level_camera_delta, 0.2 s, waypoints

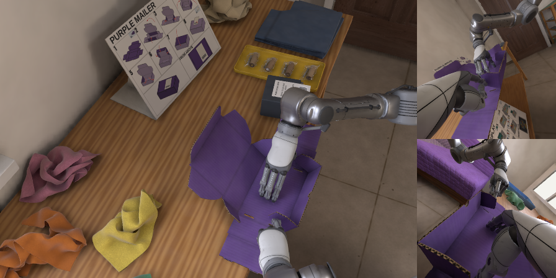R 194 1036 705, -3 100 -3, -44 -4 -90, 104, tips 9 -12 132, 25 113 135, 6 113 135, -11 113 132. L 153 1030 495, -2 94 34, 6 34 -94, 0, tips 27 -85 102, 30 -117 132, 5 -43 71, -11 -41 63. Base. Camera 1832, -1 77 64, 100 1 0

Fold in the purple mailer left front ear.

R501515500501500497489t501506501m498502501r500500500 L502501506500500500500t500500501i500497499m500500499r500500500 B500500500
